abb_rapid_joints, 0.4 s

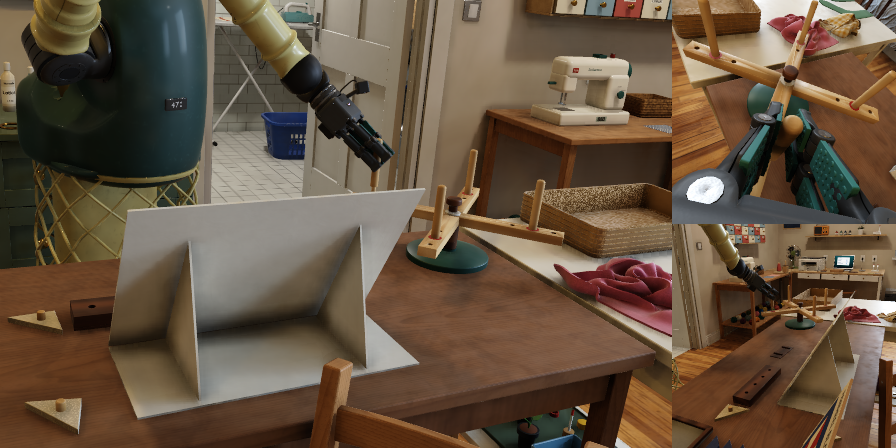R joints 136 9 42 119 41 33 117, 736 124 192, 68 37 -64, 48 -88 0, 15. Torso joints 577. Camera 1692 -1020 567, -64 69 -33, 71 70 8
MoveAbsJ [135.5,9.5,42.1,118.8,40.5,33.0,116.8], vmax, fine, tool0;
g_MoveTo 14.8;
Set_torso [576.6];

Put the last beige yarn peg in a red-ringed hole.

MoveAbsJ [134.4,8.1,42.8,118.0,40.3,33.9,117.6], vmax, fine, tool0;
g_MoveTo 0.0;
